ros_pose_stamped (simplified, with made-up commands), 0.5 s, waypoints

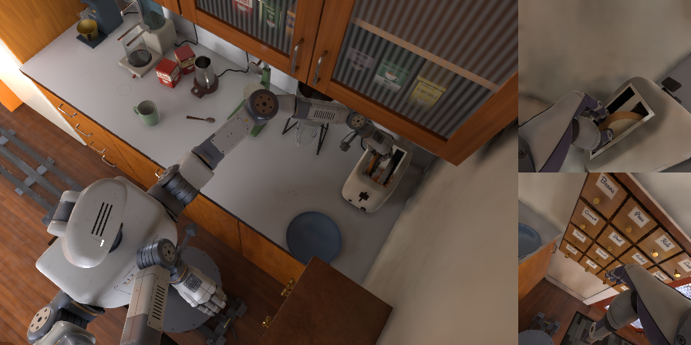R 289 51 344, 0 0 -100, 100 0 0, 96, tips 15 -12 123, 21 106 124, 4 106 125, -13 107 122, -28 104 102. L 505 779 225, 18 21 -96, -98 0 -18, 7, tips 15 -35 124, 23 -58 125, 6 -58 125, -10 -41 63, -21 -40 57. Base. Camera 464 22 1376, -22 36 -91, 83 56 2
right_pose: {position: {x: 0.2895, y: 0.0509, z: 0.3444}, orientation: {x: 0.707, y: 0.707, z: 0.000, w: 0.000}}
right_gripper: {position: 0.0960}
right_thumb: {thumb_x: 0.0149, thumb_y: -0.0121, thumb_z: 0.1231}
right_index: {index_x: 0.0211, index_y: 0.1057, index_z: 0.1242}
right_middle: {middle_x: 0.0039, middle_y: 0.1063, middle_z: 0.1253}
right_ring: {ring_x: -0.0126, ring_y: 0.1067, ring_z: 0.1216}
right_little: {little_x: -0.0282, little_y: 0.1044, little_z: 0.1022}
left_pose: {position: {x: 0.5054, y: 0.7795, z: 0.2251}, orientation: {x: -0.706, y: 0.694, z: 0.008, w: 0.139}}
left_gripper: {position: 0.0073}
left_thumb: {thumb_x: 0.0151, thumb_y: -0.0354, thumb_z: 0.1238}
left_index: {index_x: 0.0231, index_y: -0.0576, index_z: 0.1248}
left_middle: {middle_x: 0.0064, middle_y: -0.0578, middle_z: 0.1253}
left_ring: {ring_x: -0.0098, ring_y: -0.0409, ring_z: 0.0628}
left_little: {little_x: -0.0214, little_y: -0.0401, little_z: 0.0569}
base: {forward: 0.0000, left: 0.0000, turn_left: 0.000}

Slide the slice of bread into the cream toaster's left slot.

right_pose: {position: {x: 0.2894, y: 0.0504, z: 0.3445}, orientation: {x: 0.707, y: 0.707, z: 0.000, w: 0.000}}
right_thumb: {thumb_x: 0.0149, thumb_y: -0.0120, thumb_z: 0.1231}
left_pose: {position: {x: 0.5062, y: 0.7794, z: 0.2151}, orientation: {x: -0.706, y: 0.695, z: 0.012, w: 0.136}}
left_gripper: {position: 0.0060}
left_thumb: {thumb_x: 0.0152, thumb_y: -0.0355, thumb_z: 0.1235}
left_index: {index_x: 0.0239, index_y: -0.0573, index_z: 0.1249}
left_middle: {middle_x: 0.0064, middle_y: -0.0574, middle_z: 0.1251}
left_ring: {ring_x: -0.0099, ring_y: -0.0410, ring_z: 0.0625}
left_little: {little_x: -0.0211, little_y: -0.0401, little_z: 0.0569}
base: {forward: -0.0001, left: 0.0000, turn_left: 0.000}
